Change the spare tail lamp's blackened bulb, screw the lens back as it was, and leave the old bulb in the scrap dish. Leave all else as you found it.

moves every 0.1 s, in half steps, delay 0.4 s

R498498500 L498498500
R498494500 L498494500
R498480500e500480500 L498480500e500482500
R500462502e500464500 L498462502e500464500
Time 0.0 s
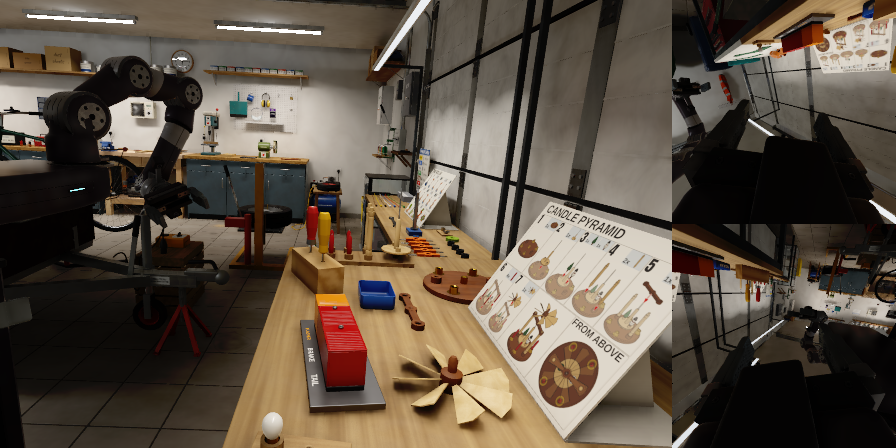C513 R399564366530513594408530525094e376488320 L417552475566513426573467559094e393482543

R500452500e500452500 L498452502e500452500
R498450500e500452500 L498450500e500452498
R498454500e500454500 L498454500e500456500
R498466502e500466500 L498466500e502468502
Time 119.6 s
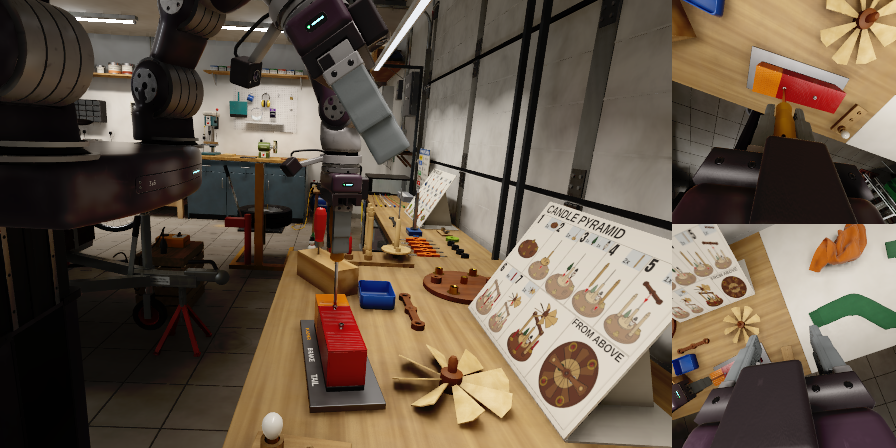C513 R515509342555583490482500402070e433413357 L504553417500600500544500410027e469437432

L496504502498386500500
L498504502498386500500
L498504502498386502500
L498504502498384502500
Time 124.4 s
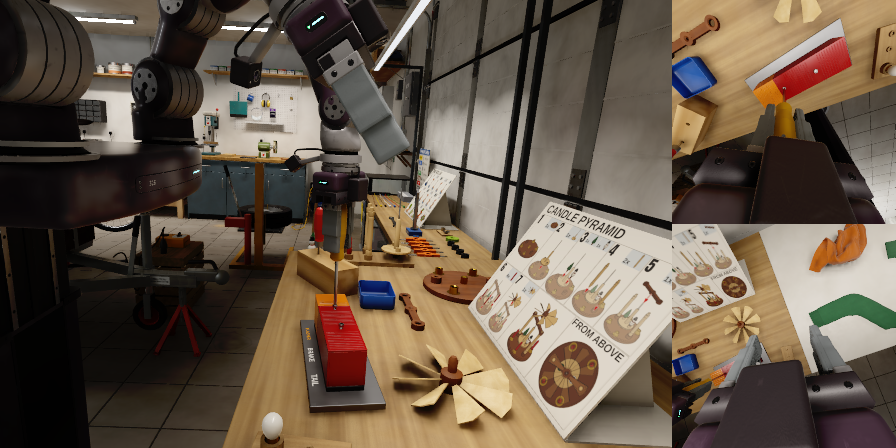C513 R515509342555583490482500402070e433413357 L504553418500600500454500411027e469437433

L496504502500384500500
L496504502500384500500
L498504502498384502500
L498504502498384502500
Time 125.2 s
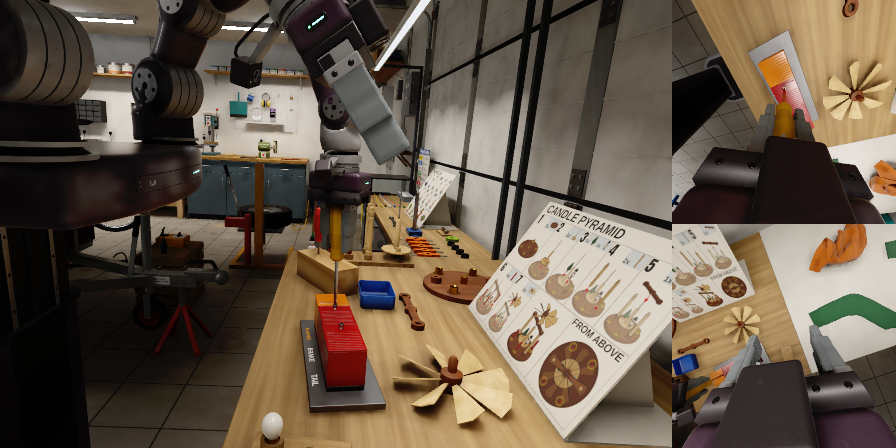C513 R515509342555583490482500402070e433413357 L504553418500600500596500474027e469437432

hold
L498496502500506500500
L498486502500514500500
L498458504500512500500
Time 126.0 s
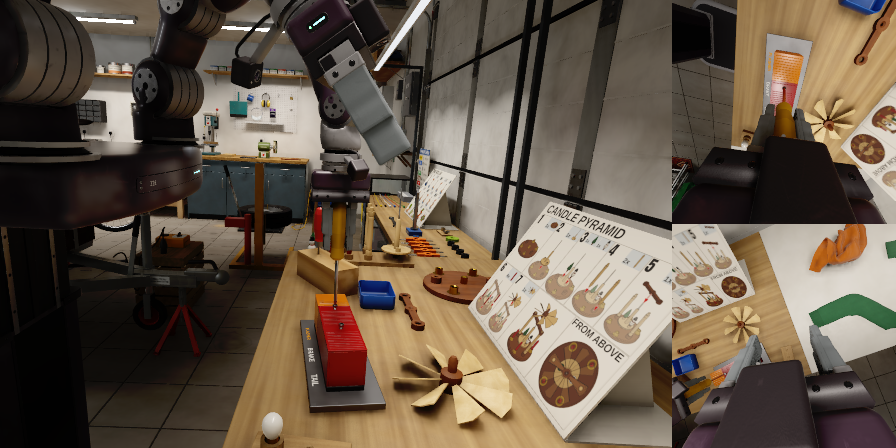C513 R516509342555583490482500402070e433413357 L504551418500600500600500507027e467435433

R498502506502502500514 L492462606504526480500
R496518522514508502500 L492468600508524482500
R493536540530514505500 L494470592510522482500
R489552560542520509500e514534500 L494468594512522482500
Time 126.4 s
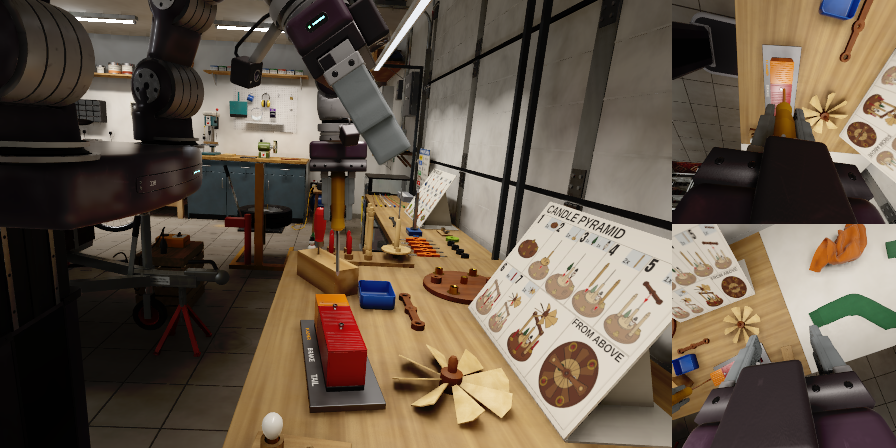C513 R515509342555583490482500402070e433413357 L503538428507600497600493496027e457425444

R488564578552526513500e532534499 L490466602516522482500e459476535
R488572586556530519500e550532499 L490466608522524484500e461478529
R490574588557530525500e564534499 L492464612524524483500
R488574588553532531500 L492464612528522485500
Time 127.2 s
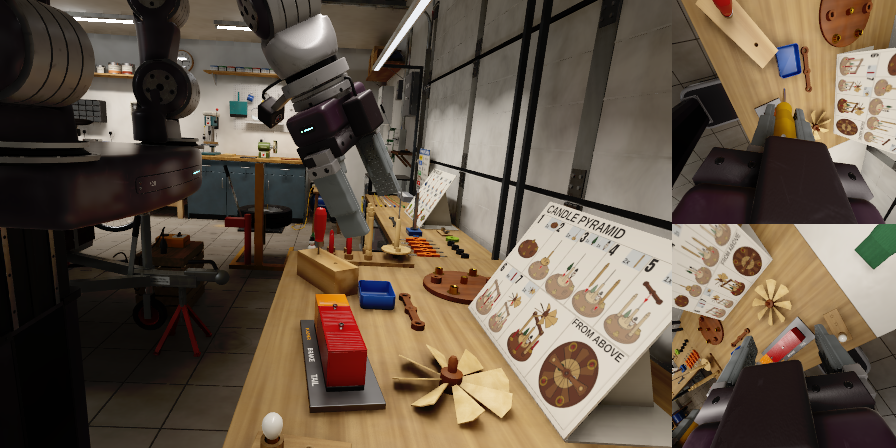C513 R513530366541588522450542424084e448425357 L501525471534594506586472458027e439415459

R482574582533532551500 L486462616536518497500
R482572580527532553500 L484464610536516499500
R482568578521530556500e542542517 L484468600534514501500e505490524
R483564566515524548500 L486470586528512501500
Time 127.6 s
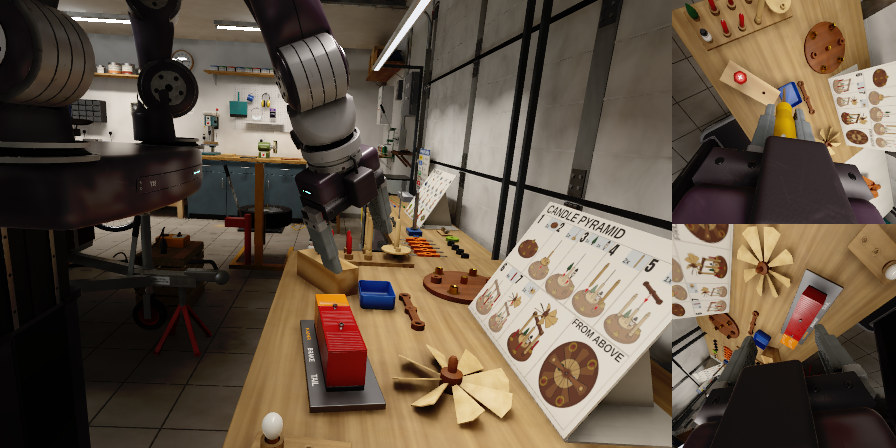C513 R510546384522588542422542454084e466435360 L500517493542588520576478439027e434414462

R487560550511518538500e559568527 L485476568522508502500
R491552530507512524500e548552519 L489484544514504502500
R494538510 L492490520
R498524500 L494492504502500500500
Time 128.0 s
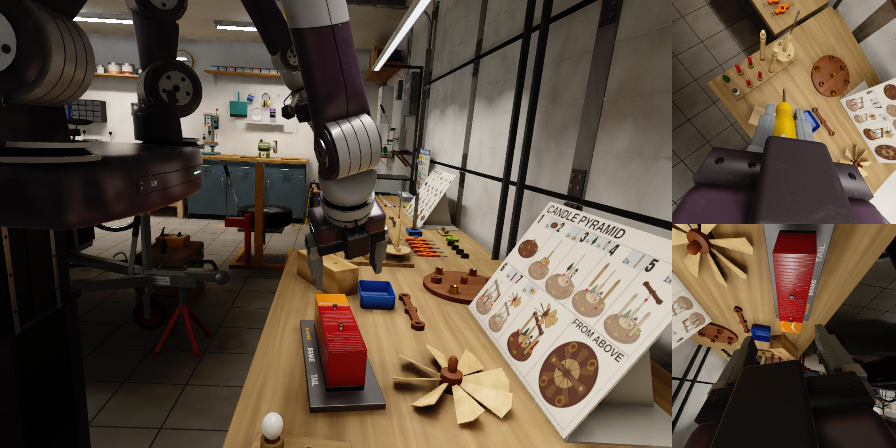C513 R507559400502584554404517477084e478447365 L499512512546582533568491427027e434413465

R498510498500500500500 Le510488510
R498502498 Le510490510
R498500498 Le510492510
Le508492508
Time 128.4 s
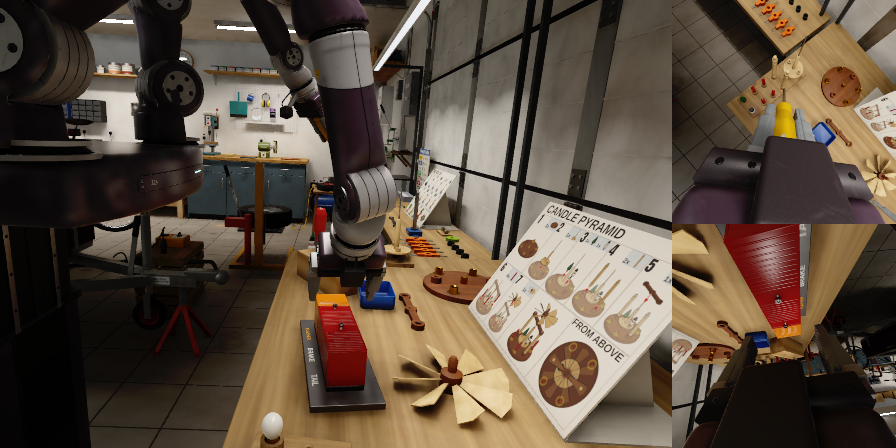C513 R506570407491581558401499486084e486458369 L498509522547579540565500424027e433413466

Le508496506
L498498498
Le504494506
hold
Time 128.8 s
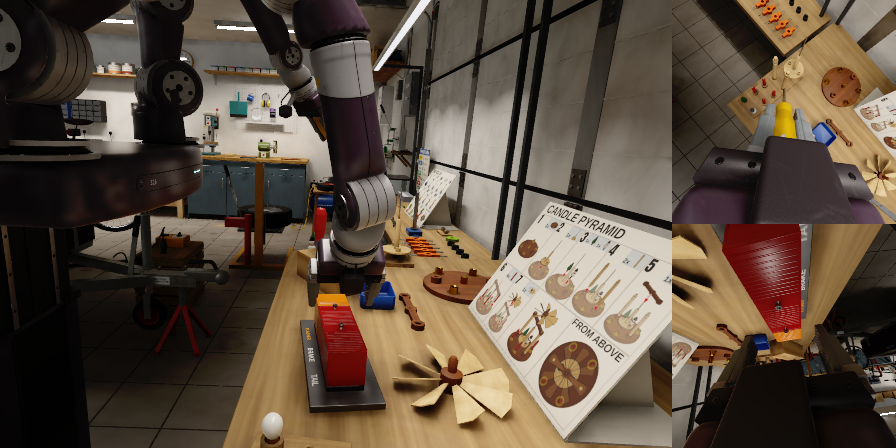C513 R505572407491581558401499486084e487460369 L497508522547579540565500424027e434413467

hold
hold
hold
hold
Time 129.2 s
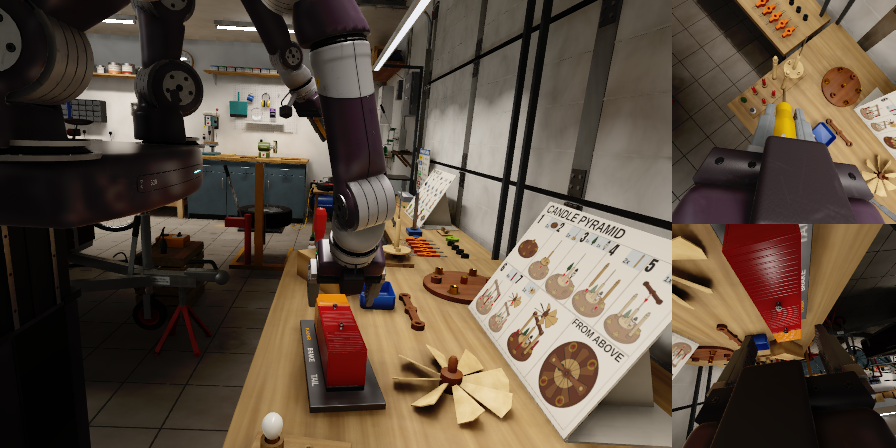C513 R505572407491581558401499486084e487460369 L498508522547579540565500424027e434412467

L496498496
R498498496 L496498494
hold
R498498498 L498496498
hold
R498502500500500500497
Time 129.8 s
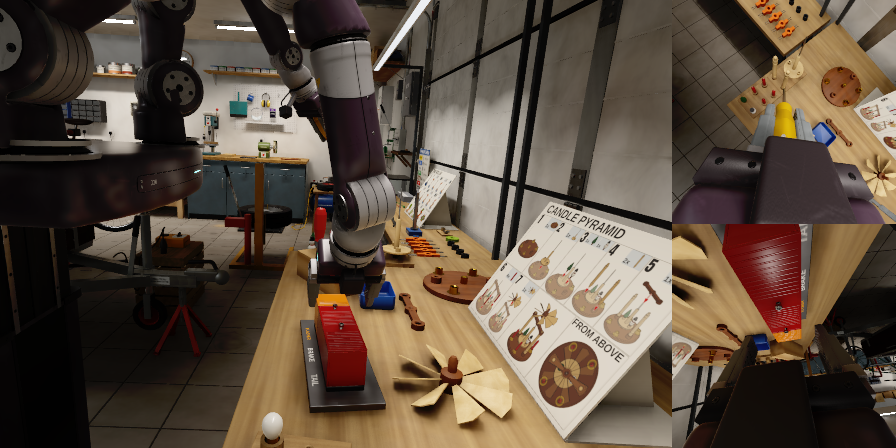C513 R505572407491581558401499486084e487460369 L497509521547579540565500424027e434412467

R496520502500500500497
R494538506500500500495 Le504496504
R494550504
R496550502 L498498498
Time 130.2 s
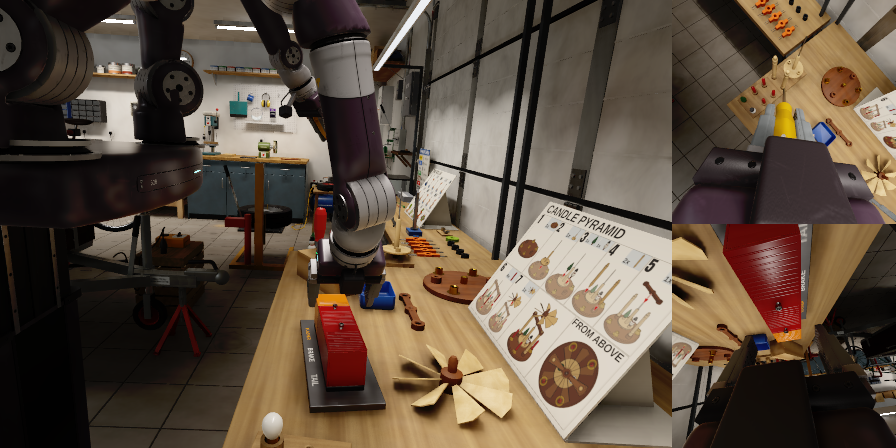C513 R505572407491581558401499486083e487460369 L498508521547579540565500424027e434413467

R498542500
R498530498500500498496
R498520498
R498514498
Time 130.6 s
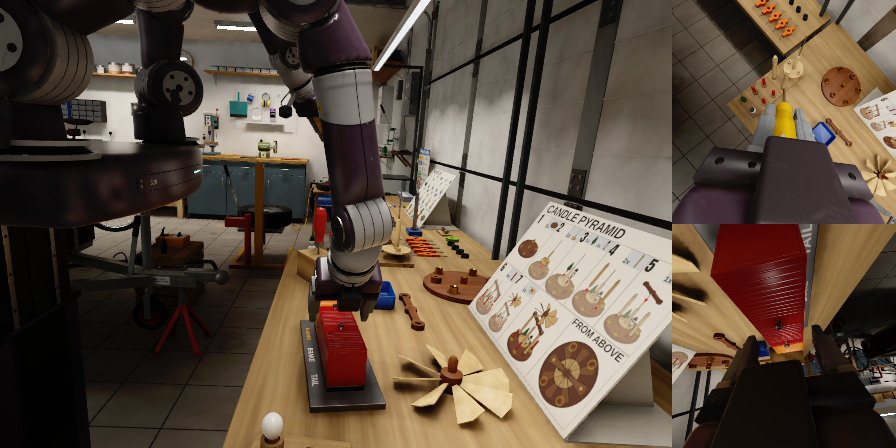C513 R505582408491581558401499486076e489469370 L498508521547579540565500424027e434413467

hold
hold
hold
R498498498500500500495
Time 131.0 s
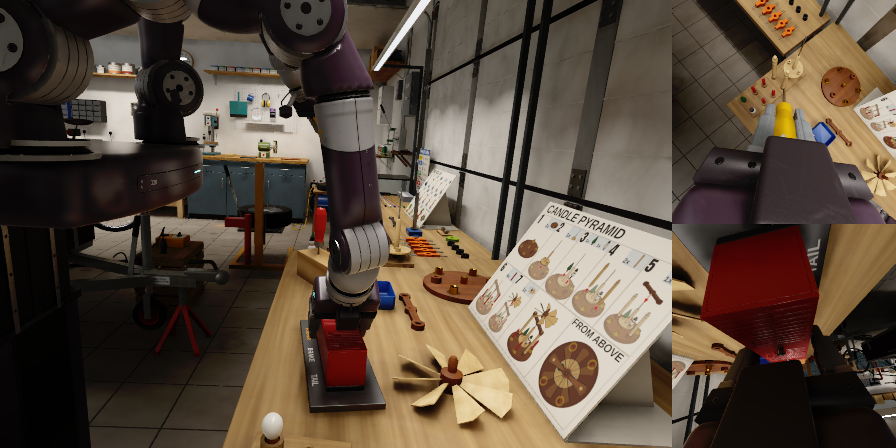C513 R505588408491581558401499486072e490474370 L498508521547579540565500424027e434413467

hold
hold
R498498498500500500495
hold
R498498498500500500495
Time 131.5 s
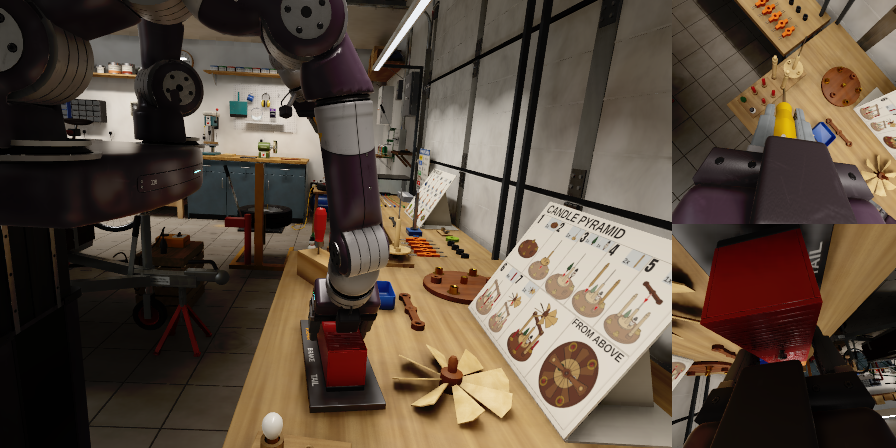C513 R505588408491581558401499486067e490474370 L498508521547579540565500424027e434413467

hold
hold
hold
R498494498
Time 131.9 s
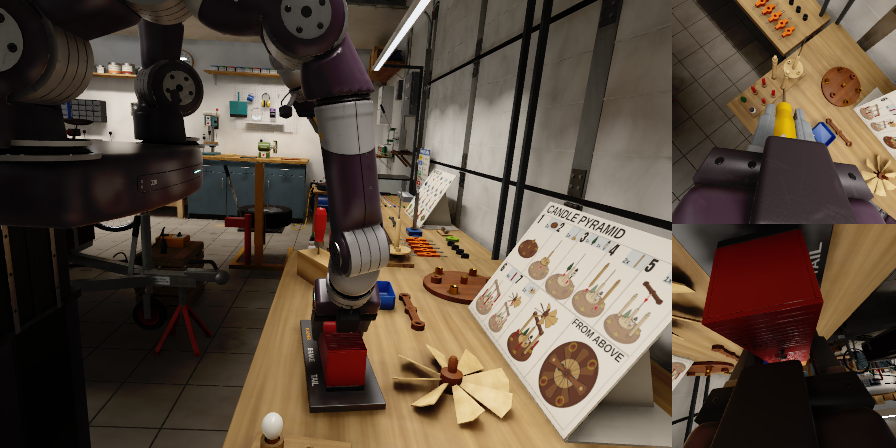C513 R505588408491581558401499486062e490474370 L498508521547579540565500424027e434413467

R498488498
R498486500
R498488500
R498492498
R498494498
hold
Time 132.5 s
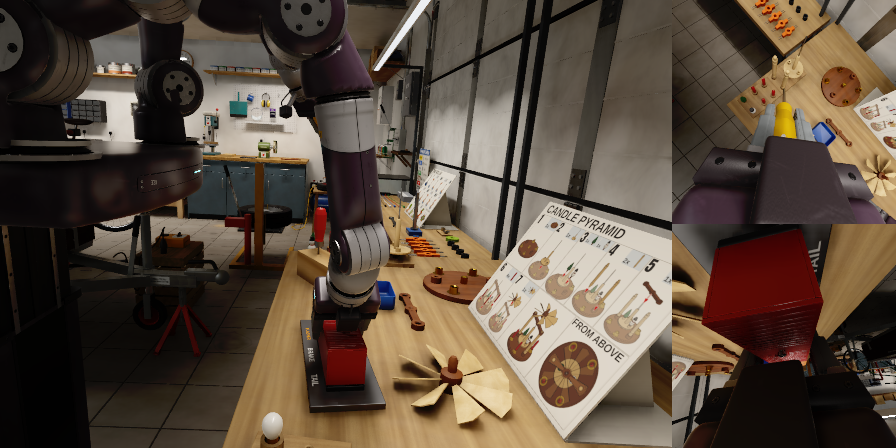C513 R505587408491581558401499486062e490473370 L498508521547579540565500424027e434413467

hold
hold
R498476498
R498452498
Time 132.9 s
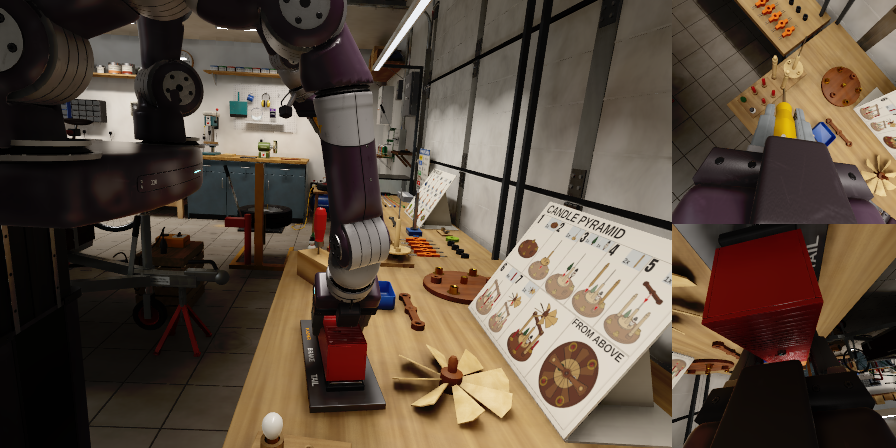C513 R505585408491581558401499486062e490472370 L498508521547579540565500424027e434413467

R498436498
R494434498
R480440488
R463452477502500500500
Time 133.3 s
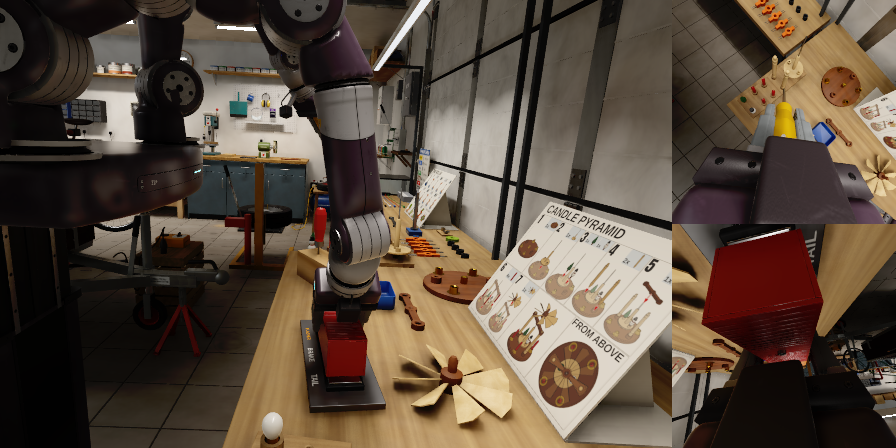C513 R505581408491581558401499486062e489467370 L498508521547579540565500424027e434413467

R443472463
R431490453
R425498452
R427504454
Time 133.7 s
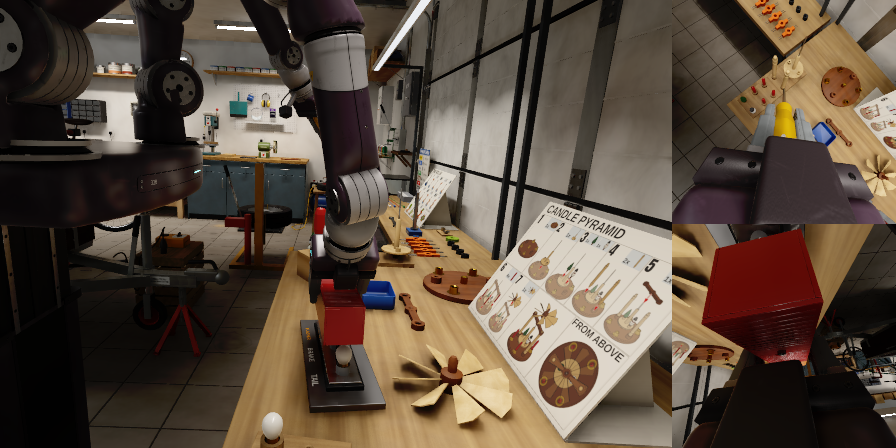C513 R501568406492581558401500486062e484455368 L498508521547579540565500424027e434413467

R443520463
R461538475
R480550486
R492556496
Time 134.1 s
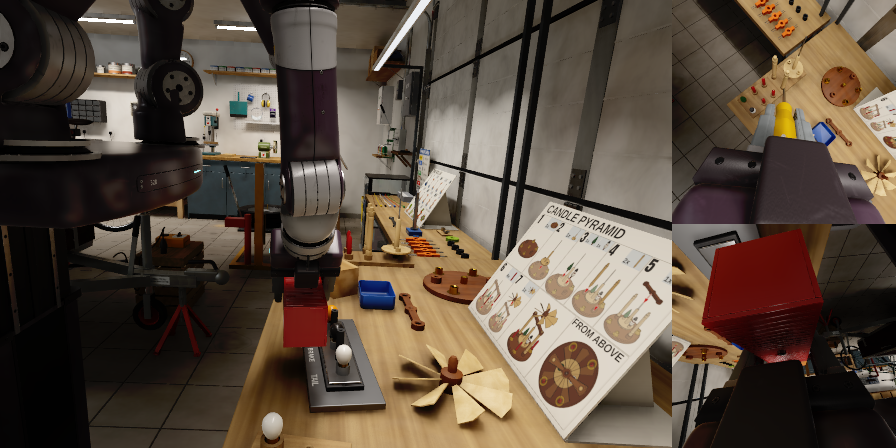C513 R486567396492581558401500486062e479452361 L498508521547579540565500424027e434413467

R498558498
R500558498
R498554498
R498546498
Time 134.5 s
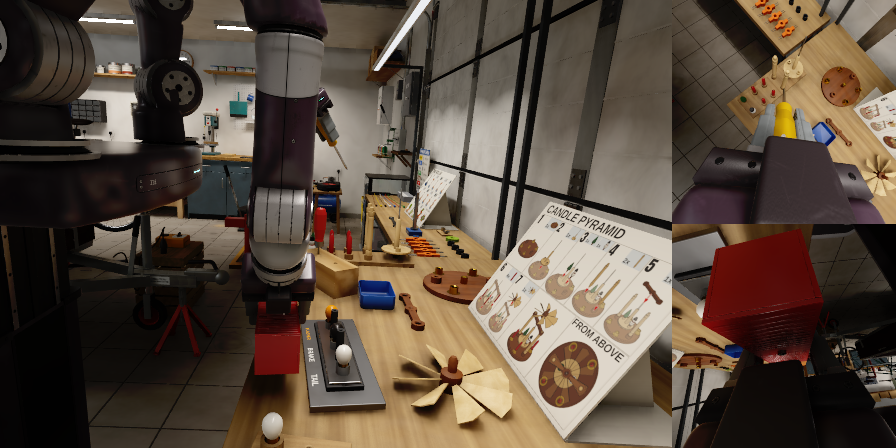C513 R481578393491581558401499486062e481461358 L498508521547579540565500424027e434413467

R498532498
R498522498
R500514498
R500508500500500500514
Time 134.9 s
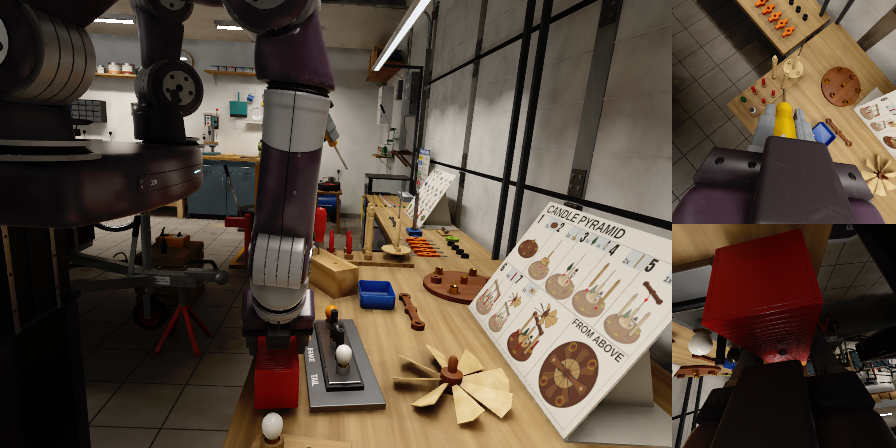C513 R481589393491581558401499486062e484473358 L498508521547579540565500424027e434413467

R498504500
hold
hold
hold
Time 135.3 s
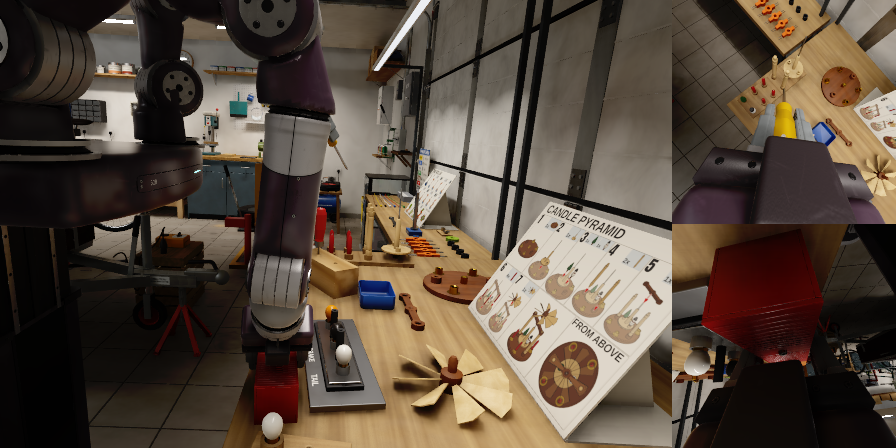C513 R481593393491581558401499486062e485477358 L498508521547579540565500424027e434413467

hold
R498470498
R500440500
R504420504494506502500
R512416510488512508495
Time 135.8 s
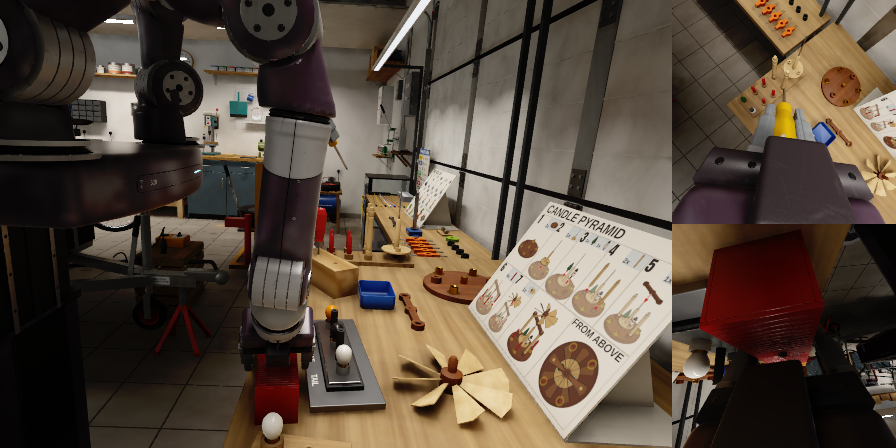C513 R481594393491581558401499486076e485477358 L498508521547579540565500424027e434413467

R531436523474528517500
R549464537460546523495
R555484541454554521500
R555490539456554517495
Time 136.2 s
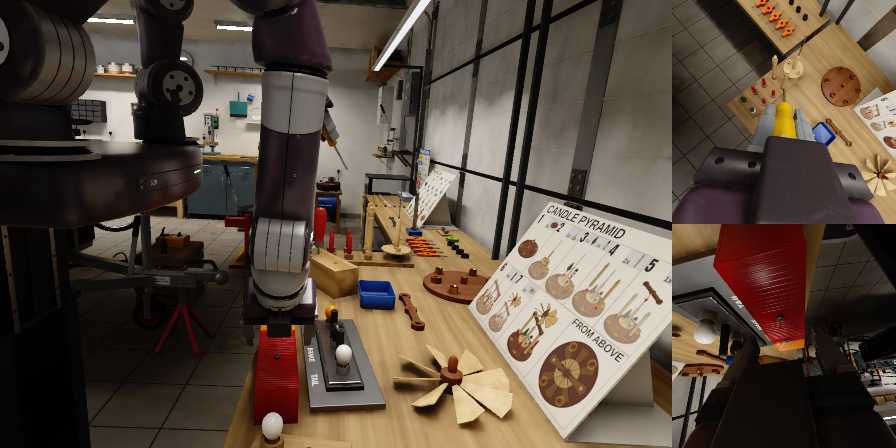C513 R482581394492583556401498489073e482467359 L497508521547579540565500424027e434413467

R547492531464548509500
R539494523474538503495
R532494519478532500500
R528492519478532500495
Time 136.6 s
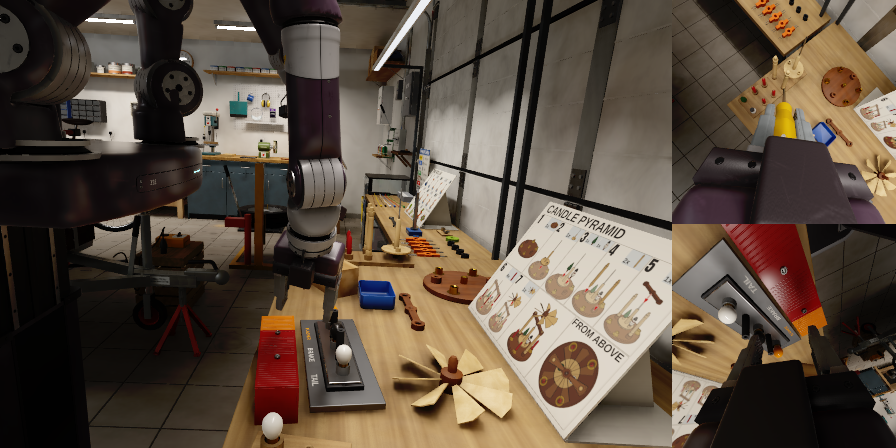C513 R494574402493595529406484529061e483451379 L497508522547579540565500424027e434413467

R528500517478534498500
R528512515476536497495
R518518508482528494500
R504520498492514496495
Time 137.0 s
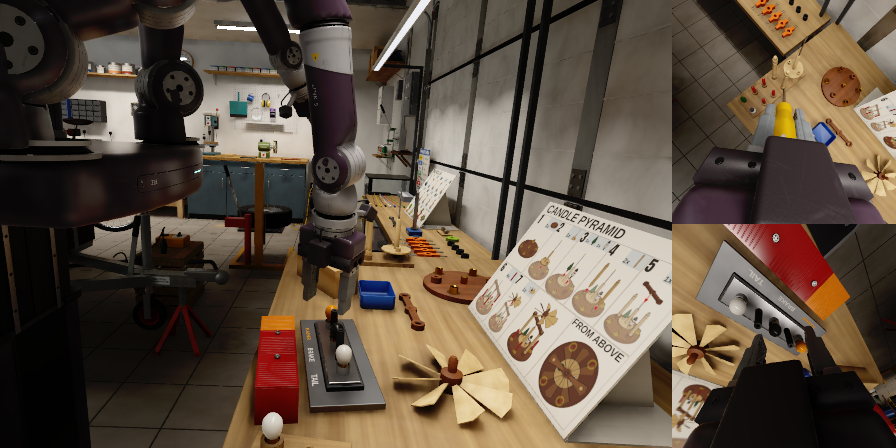C513 R501573407496599512416490554051e484450389 L497508521547579540565500424027e434413467

R496516494498504498500
R494508492
hold
hold
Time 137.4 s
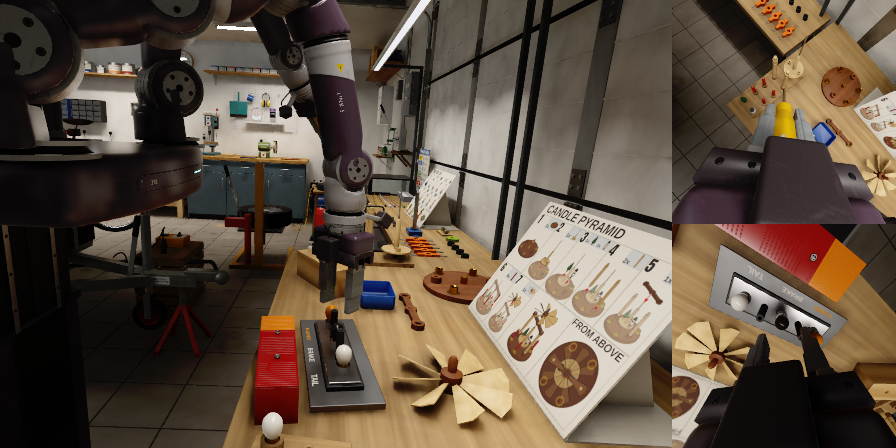C513 R505577409499600500427499569041e483453395 L498509522547579540565500424027e434413467

hold
R498500498
R498500498
hold
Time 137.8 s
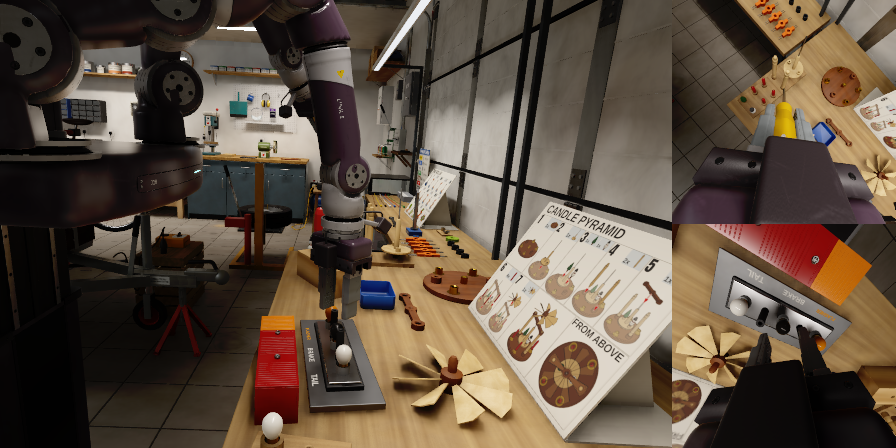C513 R505578408500600500428500569041e484455395 L497508521547579540565500424027e434413467

hold
R498512496500500500497
R498528494500500500494
R498536496500500500496
R500536498
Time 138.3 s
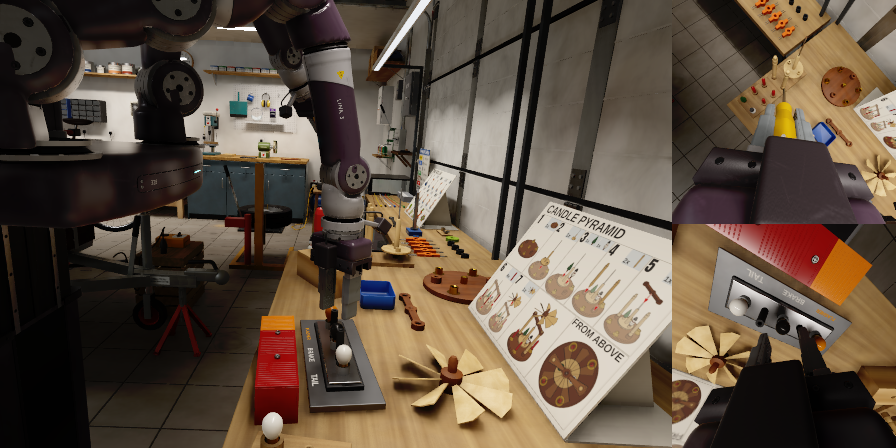C513 R505579408500600500428500569041e484455395 L498508521547579540565500424027e434413467

R498530498
R498522498
R498516498
R498510498
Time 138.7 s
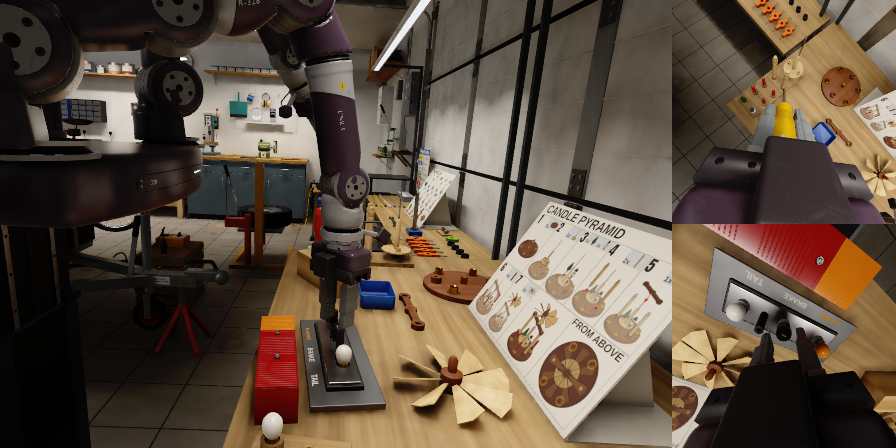C513 R505585408499600500428500569034e486462396 L498508521547579540565500424027e434413467

R498504498
hold
hold
R498498498502500498494
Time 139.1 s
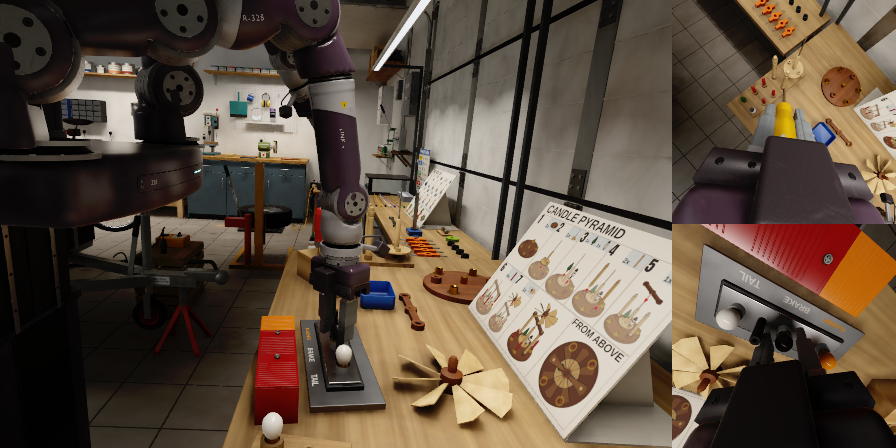C513 R505589408499600500428500569034e487465397 L498508521547579540565500424027e434413467

hold
R498498498500500500494
hold
R498498500500500500494
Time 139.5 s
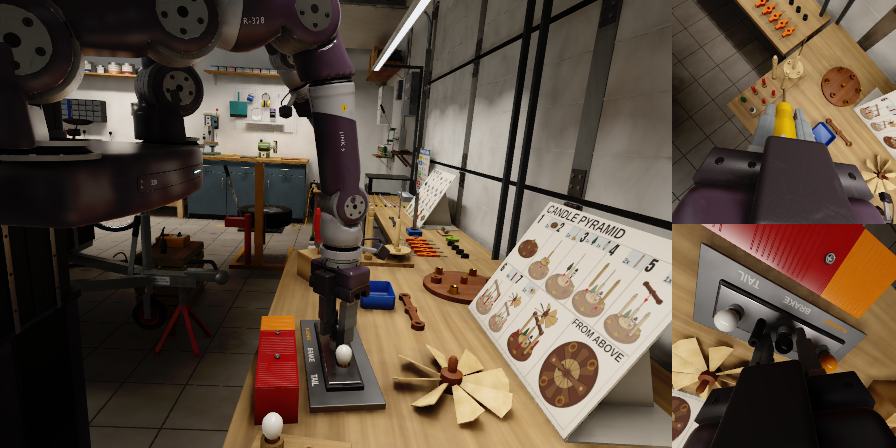C513 R505590408500600500428500569032e487465397 L498508521547579540565500424027e434413467

hold
R498498500500478500500
R498498500500440500500
R498498500500412500500
